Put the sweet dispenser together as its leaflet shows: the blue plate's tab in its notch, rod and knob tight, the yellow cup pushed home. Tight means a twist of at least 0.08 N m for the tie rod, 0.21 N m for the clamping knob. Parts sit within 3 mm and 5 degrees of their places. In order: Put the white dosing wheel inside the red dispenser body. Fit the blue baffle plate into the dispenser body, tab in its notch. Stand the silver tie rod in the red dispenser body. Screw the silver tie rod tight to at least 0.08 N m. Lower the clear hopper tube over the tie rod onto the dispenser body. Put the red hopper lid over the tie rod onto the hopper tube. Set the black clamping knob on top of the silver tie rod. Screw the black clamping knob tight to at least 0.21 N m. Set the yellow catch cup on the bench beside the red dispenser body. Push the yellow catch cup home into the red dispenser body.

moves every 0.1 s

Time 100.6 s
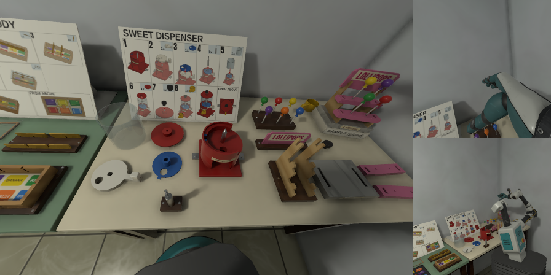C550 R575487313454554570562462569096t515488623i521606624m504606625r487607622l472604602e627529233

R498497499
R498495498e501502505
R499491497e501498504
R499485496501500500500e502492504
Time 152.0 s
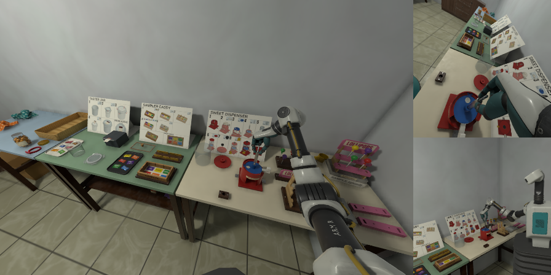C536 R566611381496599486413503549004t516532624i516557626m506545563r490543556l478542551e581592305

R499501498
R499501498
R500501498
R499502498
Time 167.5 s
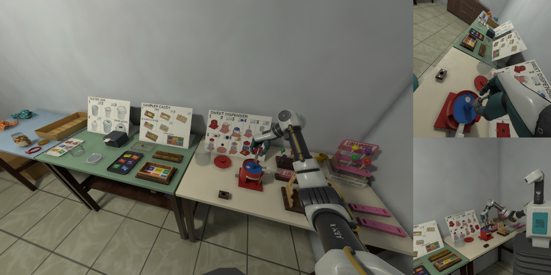C536 R566614381496600492410500544012t515528625i516566626m506544574r490540566l479539560e583593303

hold
hold
hold
R499499499t500502500i499498500
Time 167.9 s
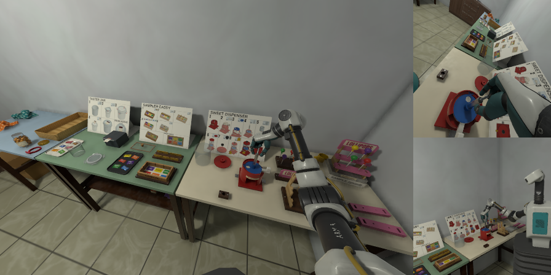C536 R566614381496600492409500542012t515528625i516566626m506544574r490540566l479539560e583593303

R499499499500502499500t500506500i500494500
R500498498500504499500t500507500
R500498498501510500500t500502499i500498499
R500498498501517500500t501506498i501495498m500500499r500500499l500500499
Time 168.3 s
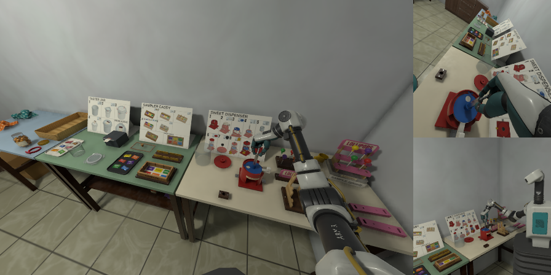C536 R566614381496600492412500547005t515532625i516561626m506544574r490540566l479539560e585594301

R500498498500531500500t501510497i501491497m500500497r500500497l501501498
R500498498500544500500t502514496i502487496l501500497
R499498498500551500500m500500497r500500497l501501497
R499498498500553500500t502513496i502487496m500500497r500500497
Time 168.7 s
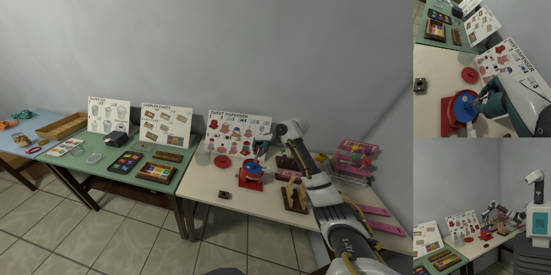C536 R566614381493600495448501585003t515534624i516560625m506544571r490540563l479539557e592599291

R499498498500554503500m500500497r500500497l500500498
R500498498500556508500m500500497r500500497l500500498
R501499497501558514500m500500497l500500498
R502499496505560517500m500500497r500501497l500501498
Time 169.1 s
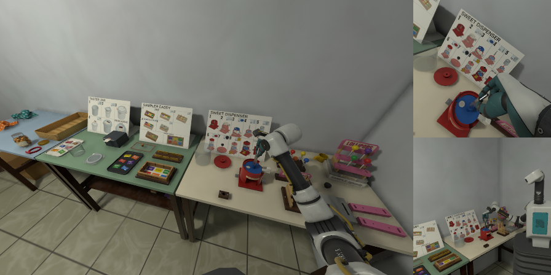C536 R566614381485599502511500599003t514534624i516560625m507544568r490540560l479540554e586608286

R501499495508560517500
R500500494512561516500m500500497l500501498
R498500493515560513500r499501498
R496500494516557509500
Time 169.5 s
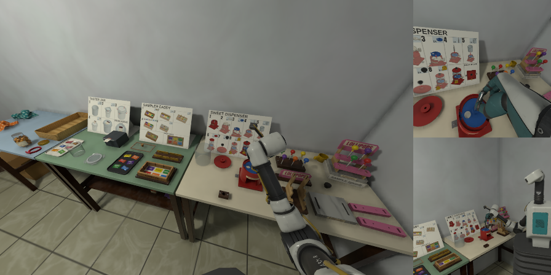C536 R567614380477590537585500552003t514534624i516560625m507544564r490541557l478541552e567619285

R495500495515554505500
R494500497510553502500m500501499r500502499l500501499
R494500498504555500500
R494498499501546499500
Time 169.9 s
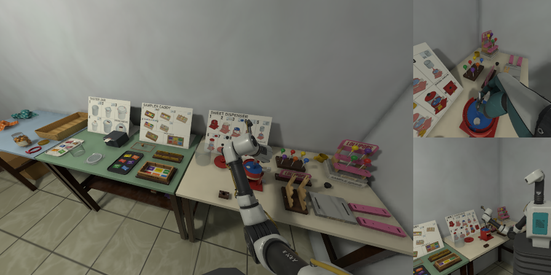C536 R567614380505582557600501490003t515534624i516560625m507545563r490543556l478542551e542620292

R496498499500527499500
R498498499
hold
R499498498
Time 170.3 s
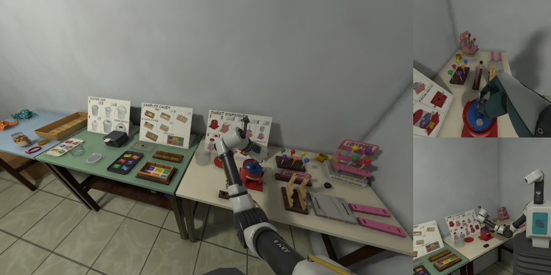C536 R566614380524582552591500458003t515534624i516560625m507545563r490543555l478542550e536615297

R499498498500498500500t502510497i502490497
R500498498500489500500t501504499i501496499
R502497498500477500500t500499500i500501500
R504497498498463500500t499497500i499503500
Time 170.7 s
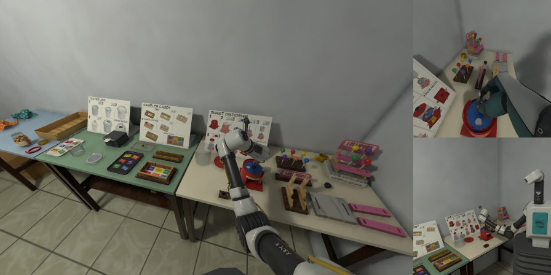C536 R566614380516582555596500471005t515533624i516561626m507545563r490543555l478542550e539618293

R505497499496453500500t499495500i499504500
R505497501492448499500
R503496502488446496500t500497500m500500502r500499502l500499501
R501496503485445492500i500501500m500497504r500496504l501497503
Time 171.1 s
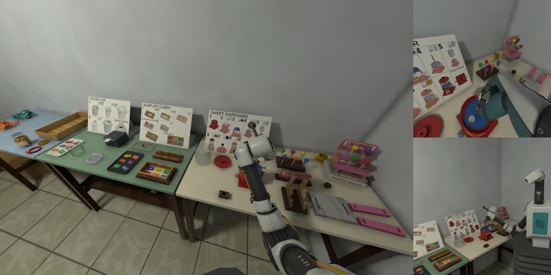C536 R567614380482588544593500538011t514529624i515565626m507545563r490543556l478542551e561621286

R500497504484442489500t501499500i500501500m500500505r500499505l500498504
R499497504486441486500m500498505r500499503l501498504
R498496503490441484500m499500507r500501505l501500505
R497496502494442484500t500499500
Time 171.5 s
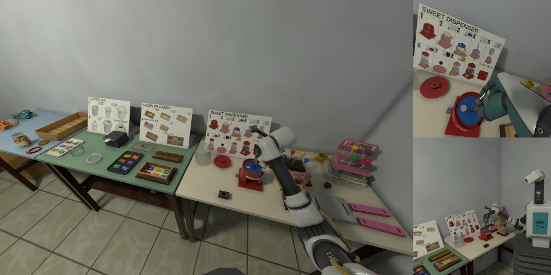C536 R566614380479597509537500593011t515528624i515566626m507543570r490541561l479539556e583610286

R497497501498443486500m500501504
R498498501500443490500r500500502l500500502
R499498501501445495500
R500498501501447499500r500499501
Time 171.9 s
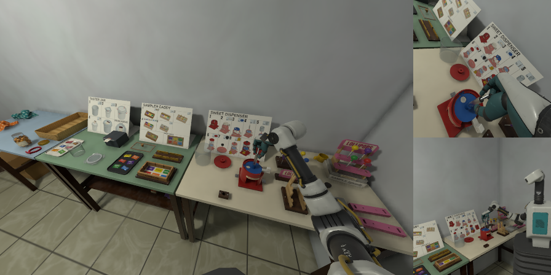C536 R566614380493600496462501593013t515527624i515566626m507543574r490541565l479539559e591601290

R500498501501447501500r500499501
R499498501500446501500
R498497500500457501500
R497497499501476501500
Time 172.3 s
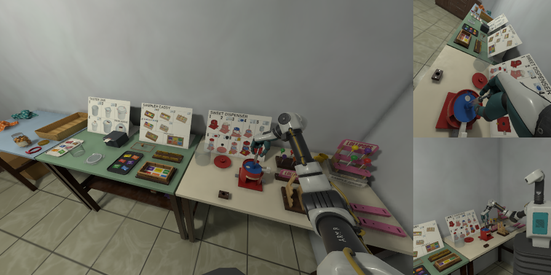C536 R566614381496600492415501553013t515527624i515566626m507544574r490540566l479539560e584594302

R499498498501492500500
R500498497
hold
hold
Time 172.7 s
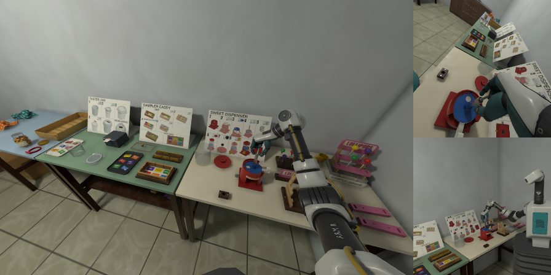C536 R566614381497600492409500541013t515527624i515566626m507544574r490540566l479539560e583593303

hold
R499498499500502500500t500505500i500494500
R499498499500505500500
R500498498500510500500i501494500
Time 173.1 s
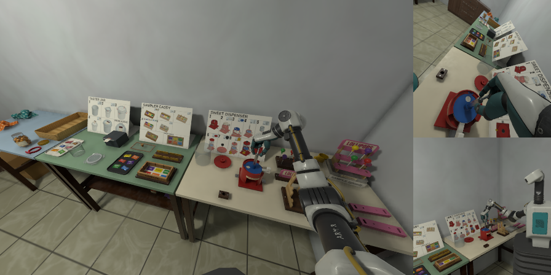C536 R566614381496600492410500544007t515531624i515562626m507544574r490540566l479539560e584593302

R500498498500517500500t500504500
R500498498500531500500t500503499i500496499
R500499498500544500500t501507498i501491497m500500498r500500498l500500498
R500499498500551500500t501509497i501488496m500500497r500500497l501500497
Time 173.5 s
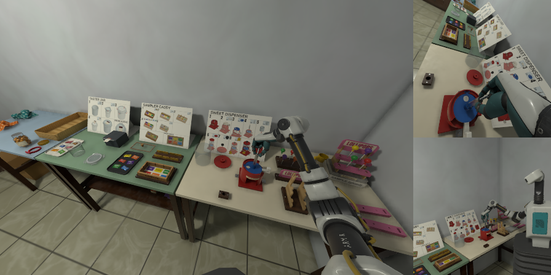C536 R566614381494600494434501575004t515533624i516560626m507544573r490540566l479539559e591597294

R500498498500553500500t501510497i502488496m500500497r500500497
R500498498500554502500t502511497i503486495m500500497r500500497l501501497
R500498497500556508500m500500497r500500497
R501498496501558514500i502486495m500500497r500500497l500500498
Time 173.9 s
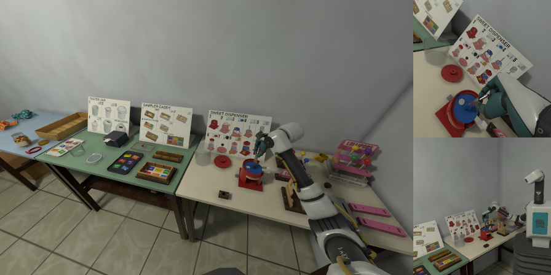C536 R566614381489599499491500600003t514534624i517559625m507544570r490540562l479540556e588606287

R501499495505559517500t502511496m500500497r500500497l500500498
R501499494509560518500m500500497l500500498
R499499493513561516500m500500497r500501497l500501498
R498499493515560513500
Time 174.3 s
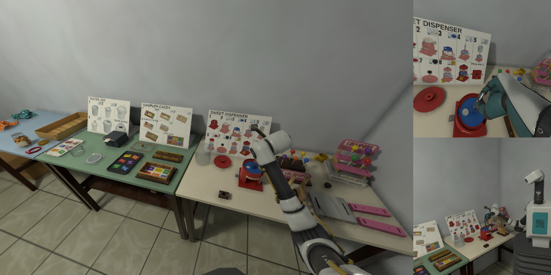C536 R567614380474592528573500568003t515534624i516559625m507544565r490540558l479540553e574617284

R496499494515557509500t502511497m500501498l500501498
R495499495514554505500m500501498r499501499
R494499497510553502500
R493499498505554500500
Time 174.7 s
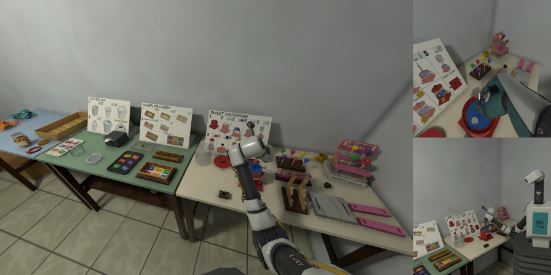C536 R567615380500583556600501499004t515533624i516559625m507545563r490542556l478541551e547622288

R493498499501546499500i502488495r500502499l500501500
R495497500500526499500
R498497499
R499497498500501500500
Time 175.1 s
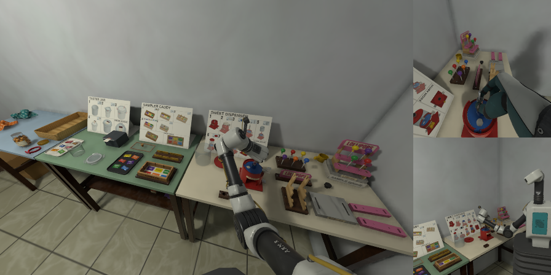C536 R566615380523582552591500459003t514534624i516560625m507545563r490543556l478542551e536616296

hold
hold
R501497498500489500500t502509497i501489496
R502497498500476500500t501503499i501496499
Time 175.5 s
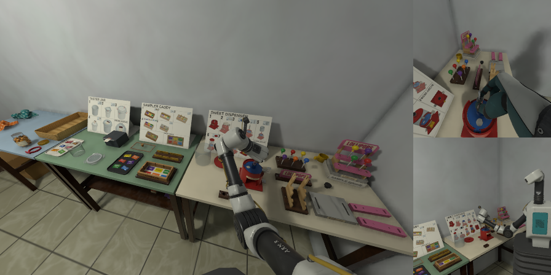C536 R566615380521582553593500462003t515534624i516560625m507545563r490543556l478542551e537616295

R504497498498461500500t500499500i500501500
R505497499496452500500t499497500i500503500
R505497501491447499500t500496500i500504500
R503497502487446496500t500497500
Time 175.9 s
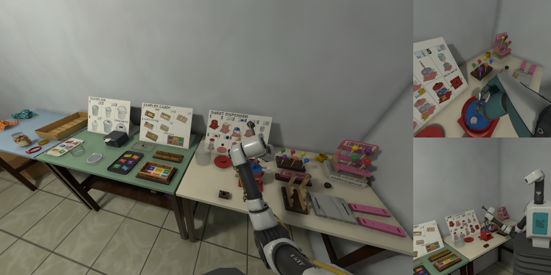C536 R567614380489586551598500522008t515530624i516563625m507545563r490543556l478542551e555622286

R501496504485444492500m500500501r500499501l500500501
R499497504485442489500t500499500i499502500m500499505r500498504l501498503
R498497503487441485500t500499500m500500506r500499503l501497504
R498497503490440483500r500498506l500499503
